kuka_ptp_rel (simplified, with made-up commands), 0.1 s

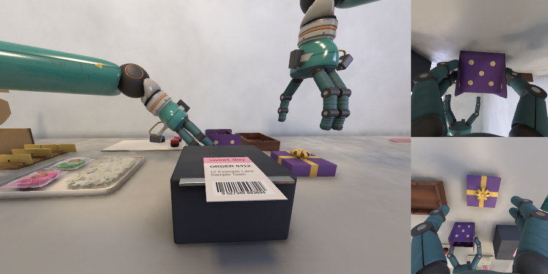R joints 123 97 -81 123 -74 87 57, 437 -291 113, 1 1 -100, -100 6 -1, 112, tips 0 -65 146, 12 64 147, -12 64 147. L joints 103 47 -70 94 -72 47 53, 516 -97 36, -8 -73 -68, 100 -10 -1, 77, tips 0 51 146, 12 -43 147, -12 -43 147. Torso joints 323. Base. Camera 179 -19 137, 96 -19 -21, -20 -98 0

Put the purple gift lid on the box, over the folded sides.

R: PTP_REL {A1 -0.44, A2 0.61, A3 -0.18, A4 0.47, A5 -0.25, A6 -0.26, A7 1.37}
R: GRIP(112.0)
L: GRIP(62.3)
